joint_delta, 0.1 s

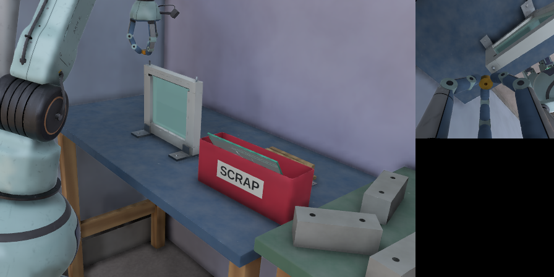R joints -52 20 74 -9 79 -163, 339 407 268, 0 1 -100, -80 -60 -1, 20, tips 0 -16 146, 17 10 146, -15 9 146. Torso joints 146. Base. Camera -85 -907 512, 42 83 -36, 90 -43 5

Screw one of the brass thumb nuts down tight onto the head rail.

R516485529498488466485t500509496i488493494m512493494 B500500500
